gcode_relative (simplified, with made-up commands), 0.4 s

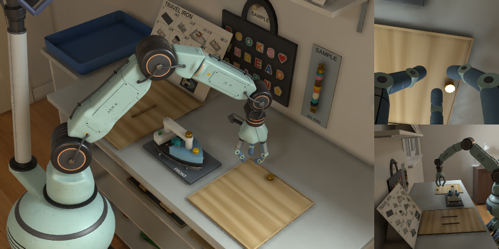R 470 -272 88, -1 1 -100, 93 -38 -1, 33, tips 0 -25 146, 21 12 146, -21 12 147. Base. Camera -560 -1107 1261, 52 58 -62, 75 -66 0

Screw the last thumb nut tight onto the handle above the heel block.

G91 G1 X32.8 Y-54.0 Z-34.6 A-0.2 B-0.1 C18.5 S33.0
